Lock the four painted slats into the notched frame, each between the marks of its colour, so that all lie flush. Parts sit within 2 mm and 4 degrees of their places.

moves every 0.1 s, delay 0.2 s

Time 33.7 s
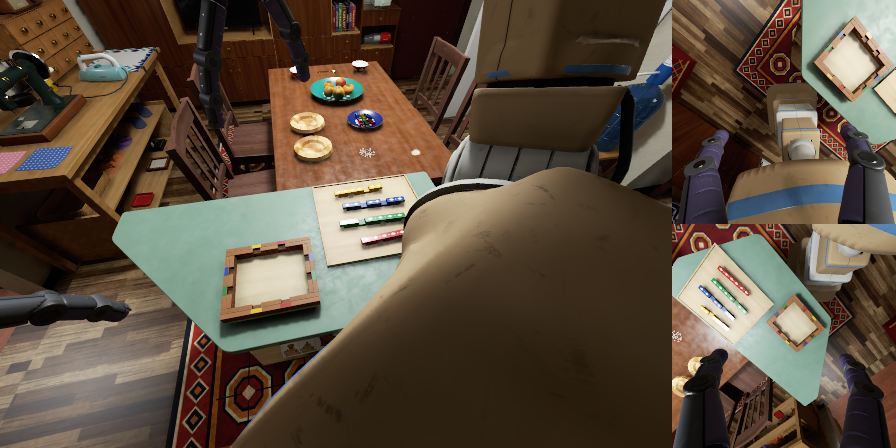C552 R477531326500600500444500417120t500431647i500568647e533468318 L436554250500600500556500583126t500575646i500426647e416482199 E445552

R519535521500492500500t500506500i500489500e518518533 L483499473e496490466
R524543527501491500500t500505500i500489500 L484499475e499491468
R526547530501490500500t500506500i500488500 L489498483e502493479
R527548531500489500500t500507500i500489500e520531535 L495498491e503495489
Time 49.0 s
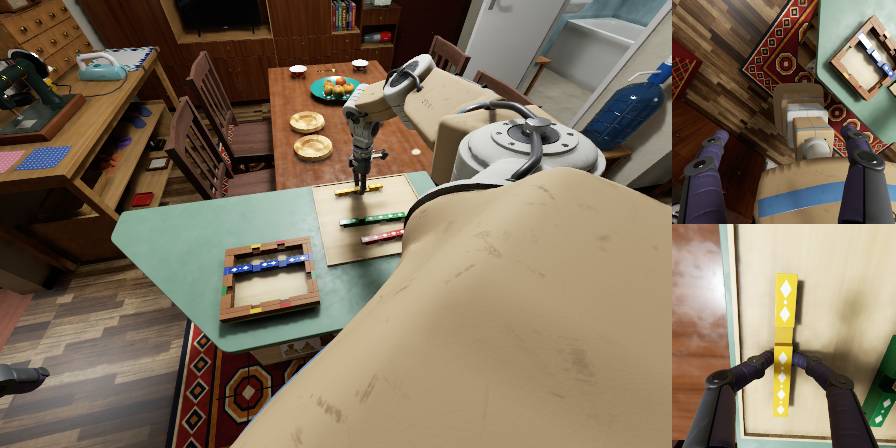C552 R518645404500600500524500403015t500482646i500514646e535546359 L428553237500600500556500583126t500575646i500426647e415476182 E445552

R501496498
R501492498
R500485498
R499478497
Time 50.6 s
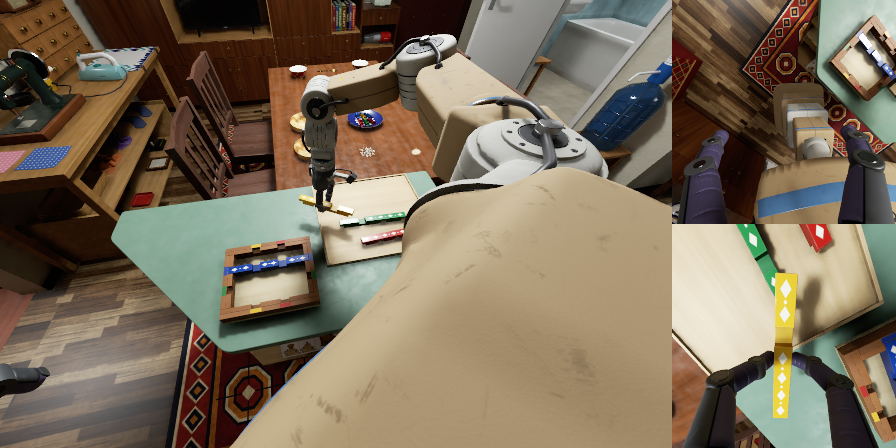C552 R487631367501600500456500410014t500483645i500514646e532539360 L428553237500600500556500583126t500575646i500426647e416476182 E445552

R459500451500527500500e451496489
R460501451499527500500e451497486
R460504451499527501500e452503482
R459505451500527501500e451508476
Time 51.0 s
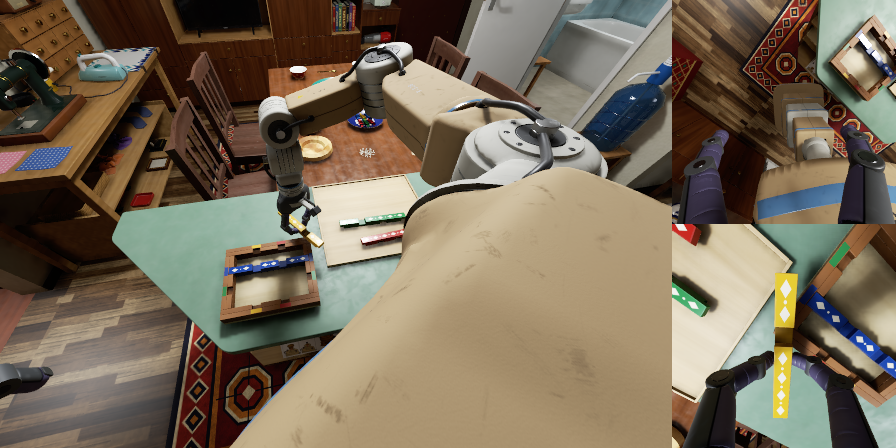C552 R469632346501600501425501434014t500483645i500514646e512540355 L428554237500600500556500583126t500575646i500426647e416477182 E445552

R462506455500525500500e453505472
R467507459500522500500e458506471
R476505470500516501500e472507478
R485502480500511501500
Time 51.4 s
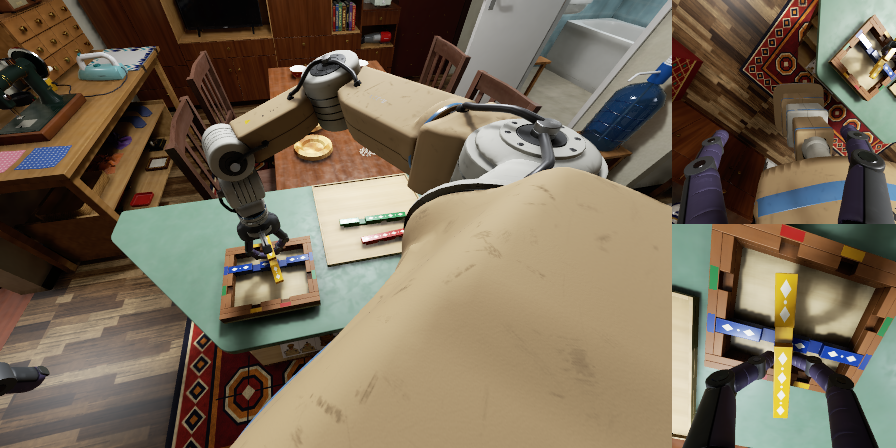C552 R453634326501600500406501466014t500483645i500514646e493541344 L428553237500600500556500583126t500575646i500426647e416476182 E445552

R494500490
R499499497
hold
hold
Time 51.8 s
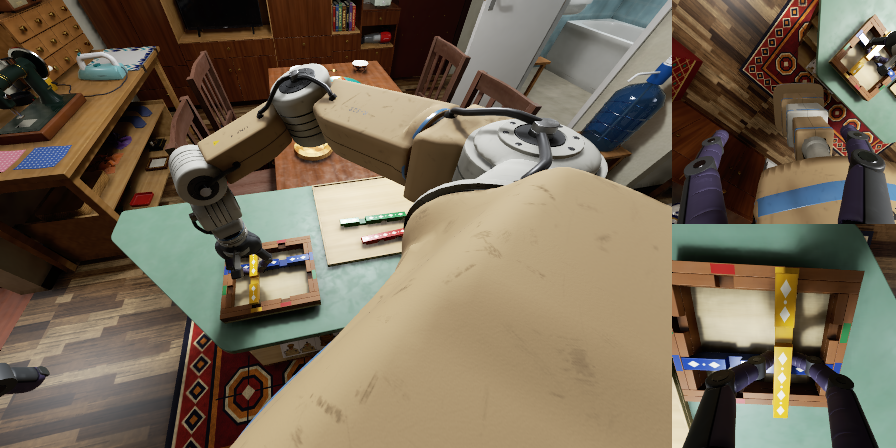C552 R447636319501600500402501478014t500483645i500514646e489543340 L428553237500600500556500583126t500575646i500426647e416476182 E445552

R501498499500501500500
hold
hold
hold
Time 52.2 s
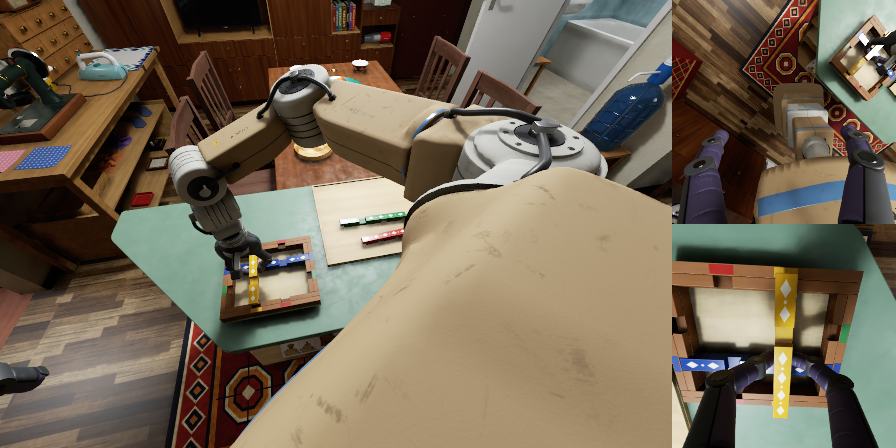C552 R447636319500600500402500479014t500483645i500514646e489543340 L428553237500600500556500583126t500575646i500426647e416476182 E445552

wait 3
R501499500
R501499501
hold
R501499500
hold
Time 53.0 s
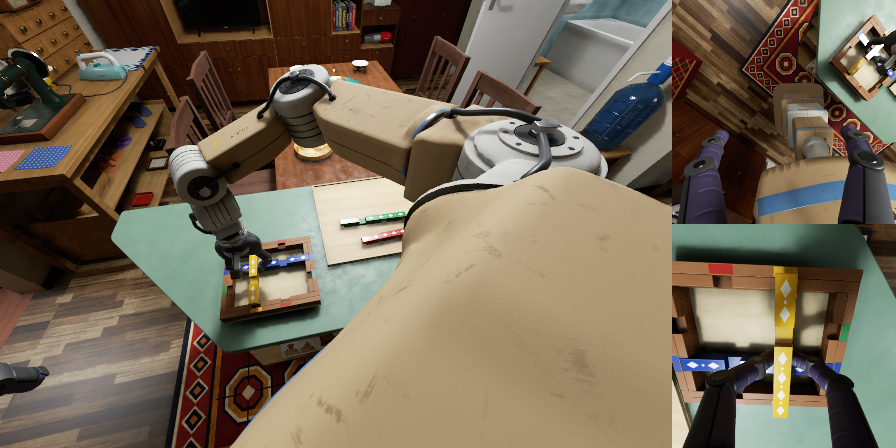C552 R447636319500600500402500479014t500483645i500514646e489543340 L428553237500600500556500583126t500575646i500426647e416476182 E445552

hold
R501499499
R502500498
R502501497
R501503498
R501504499
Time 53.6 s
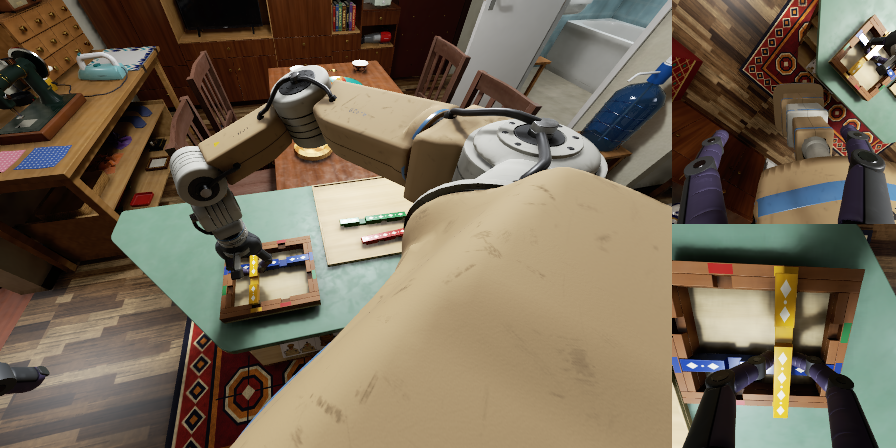C552 R447636319500600500402500479014t500483645i500514646e489543340 L428553237500600500556500583126t500575646i500426647e416476182 E445552

R501504499
R501503499
R501503500
R501504500
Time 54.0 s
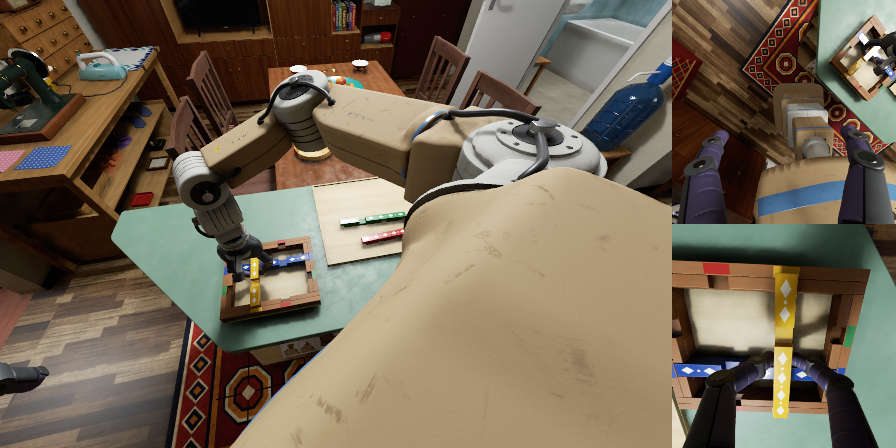C552 R447639319501600500402501479014t500483645i500514646e489545340 L428553237500600500556500583126t500575646i500426647e416476182 E445552

R501504499
R501504499
R501504499
R501505498
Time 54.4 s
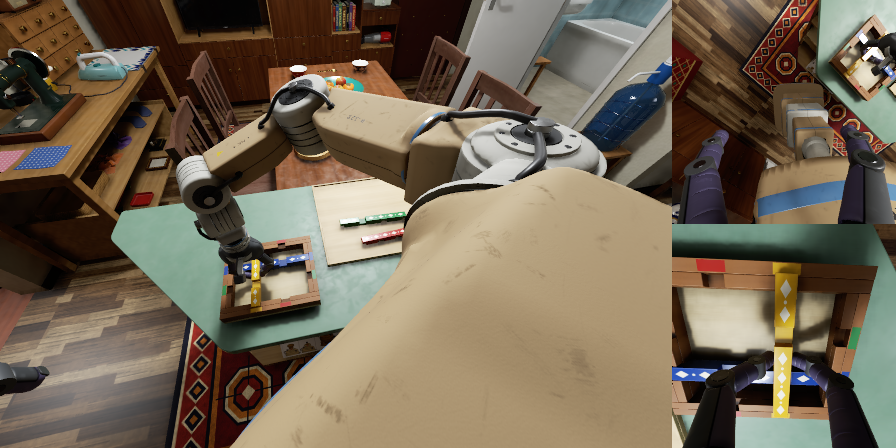C552 R447641319500600500402500479014t500483645i500514646e489546340 L428553237500600500556500583126t500575646i500426647e416476182 E445552

R501504498
R501505498
R501505498
hold
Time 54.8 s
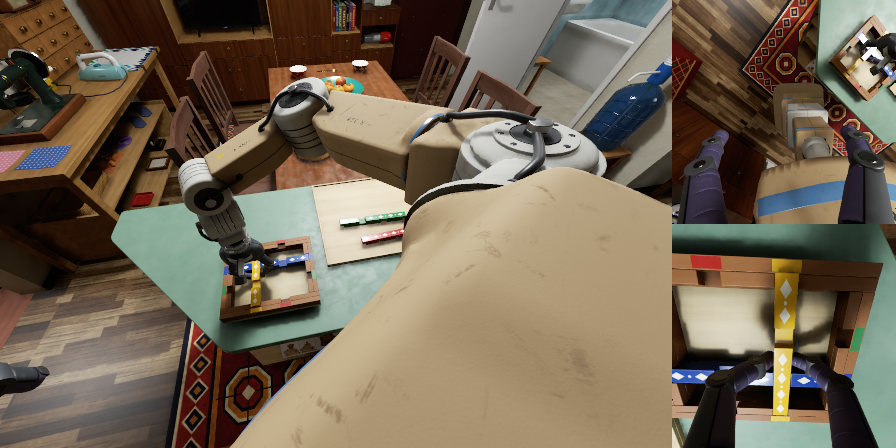C552 R447642319500600500402500479013t500483645i500513646e488547339 L428553237500600500556500583126t500575646i500426647e416476182 E445552

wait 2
Rt500511496i500484494
R501498498t500499500i500499500
R501495498t500498500i500502500
R502490499500499500500t500497500i500504500
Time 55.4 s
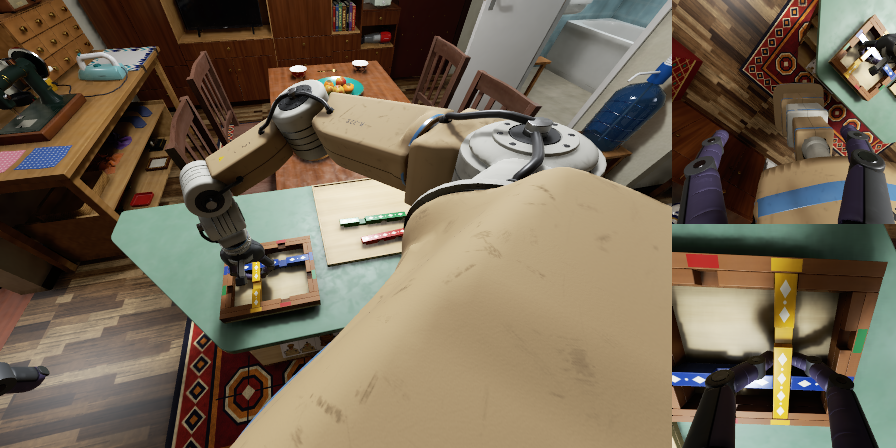C552 R447643319500600500402500479015t500482645i500514646e489547339 L428553237500600500556500583126t500575646i500426647e416476182 E445552

R502482500t500490500i500512500
R504476501500498500500t500481500i500521500
R511475506500495500500t500487500i500517500
R519478513500490500500i500510500e515478515
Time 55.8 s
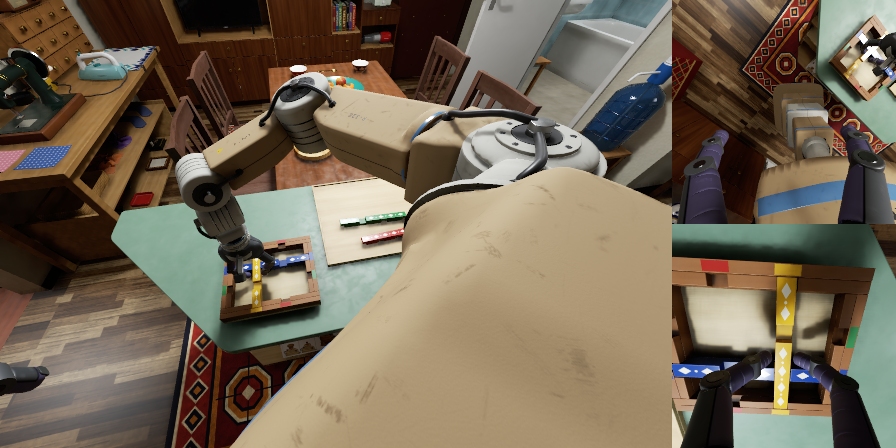C552 R448637319500600500403500477037t500471646i500525647e490544341 L428553237500600500556500583126t500575646i500426647e416476182 E445552

R531486521500483500500e526477521
R542494527500477500500e536484525
R549499531500474499500e544491525
R552499533500472499500e550496523
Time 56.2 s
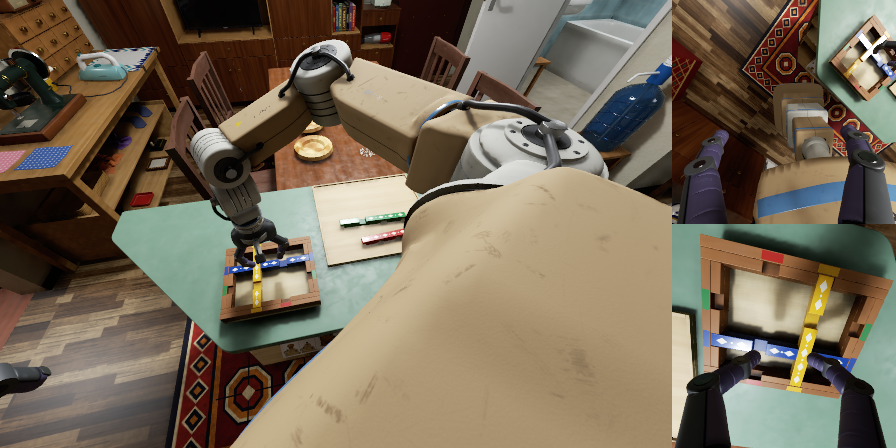C552 R457631326499600500408500460053t500465646i500535647e497537347 L428553237500600500556500583126t500575646i500426647e416476182 E445552

R552499533500472500500
R552499533500472500500
R553499533500471499500
R553498532500471499500
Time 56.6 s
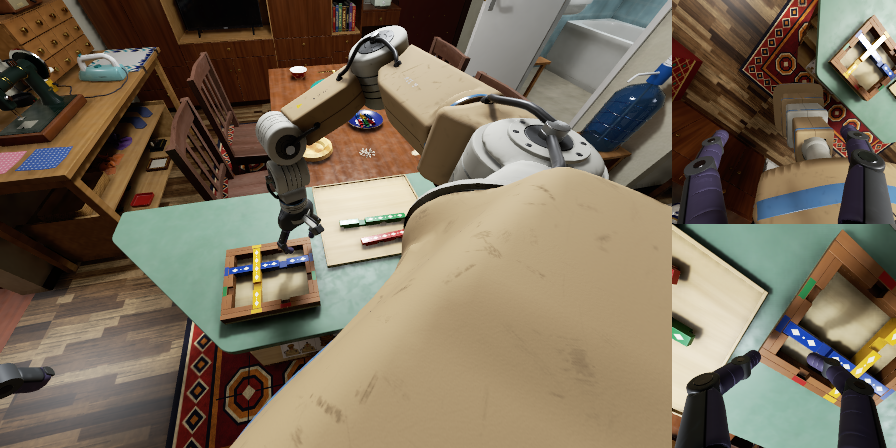C552 R481632343499600500436499423053t500465646i500535647e525535359 L428554237500600500556500583126t500575646i500426647e415477182 E445552

R553499531500471500500
R553499531501471500500
R553499530501471499500
R552499529501472499500
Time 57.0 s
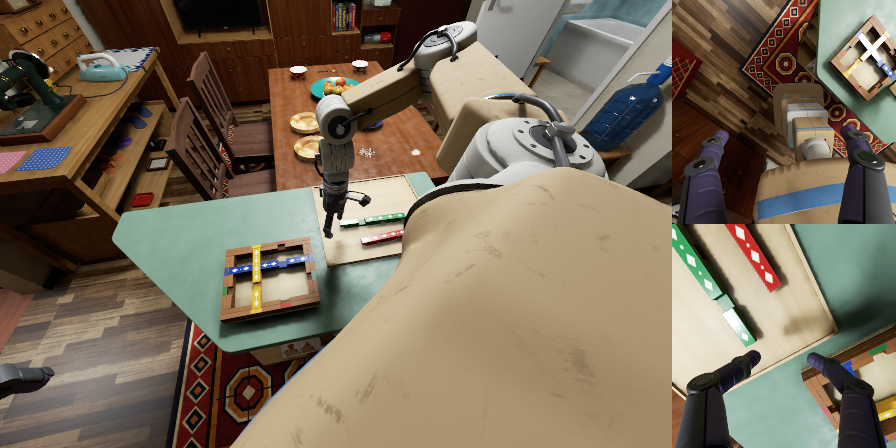C552 R504632357499600499473499404053t500465646i500535647e550535359 L428554237500600500556500583126t500575646i500426647e415477182 E445552

R548498526500475500500
R540498522500478500500
R526498514501485499500
R515499508501491499500
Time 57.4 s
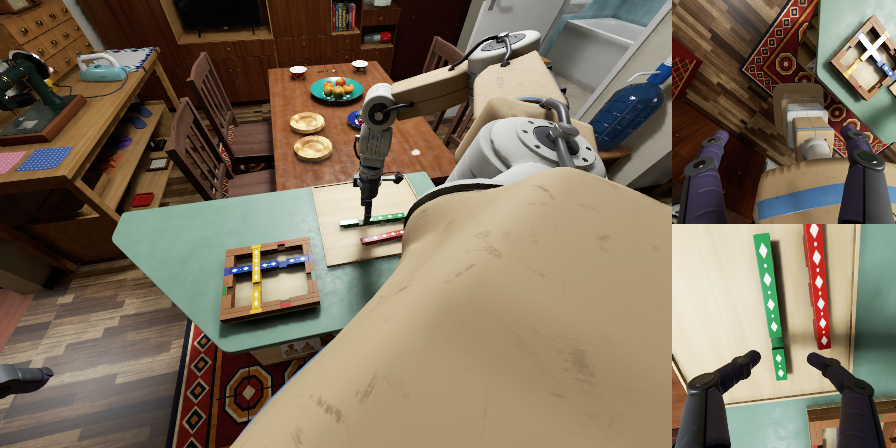C552 R523632369499600499509499400053t500465646i500535647e567536354 L428554237500600500556500583126t500575646i500426647e415477182 E445552

R507498503
hold
hold
hold
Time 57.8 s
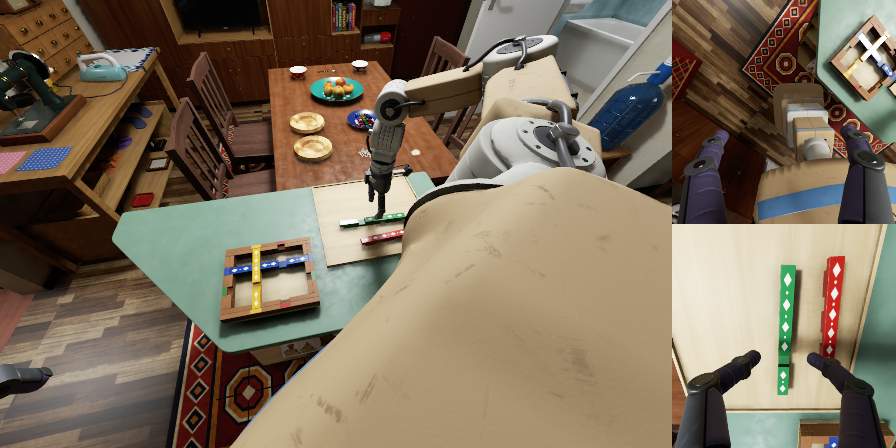C552 R527632371500600499517499401053t500465646i500535647e570536353 L428554237500600500556500583126t500575646i500426647e415477182 E445552

hold
hold
R499498498
hold
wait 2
